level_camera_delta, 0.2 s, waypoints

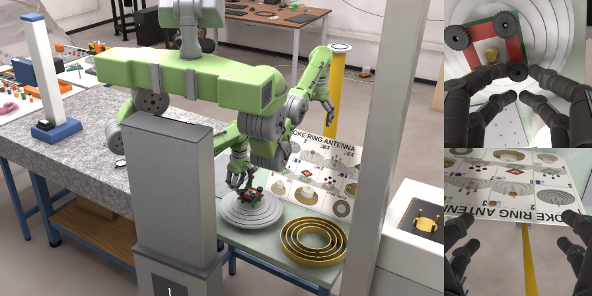R 353 795 1579, 0 100 0, -88 0 47, 100, tips 18 -58 146, 18 58 147, -18 58 147, -18 -58 147. L 47 1012 1419, 0 100 0, -76 0 -65, 21, tips 18 18 146, 18 -19 146, -18 -8 146, -18 9 146. Base. Camera 1139, -1 50 86, 100 2 0

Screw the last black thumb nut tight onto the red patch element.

R500500500500500500501t500500501i500500500m500500500r500500500 L498481503500499500507t500507500i500494500m500489500r500511500 B500500499
